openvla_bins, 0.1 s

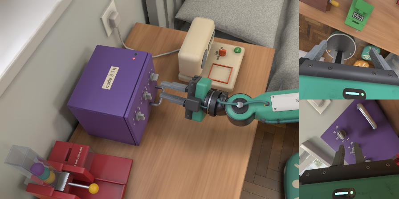R 43 -26 799, -88 -26 39, -5 88 46, 24. L -7 378 324, 13 52 84, 15 -85 51, 110. Camera 1640, -13 -52 -84

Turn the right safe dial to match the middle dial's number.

129 122 132 145 134 124 56 128 128 128 128 128 128 255
